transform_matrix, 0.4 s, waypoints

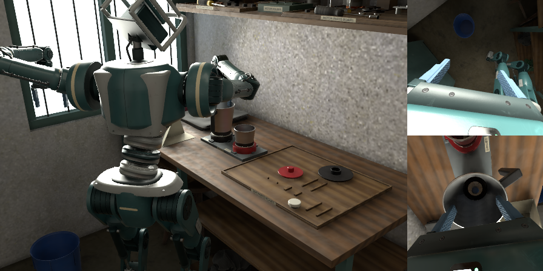R 592 -157 184, 0 0 -100, -78 62 0, 91. L 195 476 285, -1 0 -100, 17 -99 0, 110. Base. Camera -1211 -536 779, 90 23 -38, 24 -97 -3
right matrix: -0.621 -0.784 -0.003 0.592 -0.784 0.621 -0.003 -0.157 0.004 0.000 -1.000 0.184; gripper: 0.091
left matrix: 0.985 0.171 -0.007 0.195 0.171 -0.985 0.004 0.476 -0.006 -0.005 -1.000 0.285; gripper: 0.110
base: 0.000 0.000 0.000

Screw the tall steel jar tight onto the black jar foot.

right matrix: 0.154 -0.988 0.000 0.592 -0.988 -0.154 -0.005 -0.158 0.005 0.001 -1.000 0.184
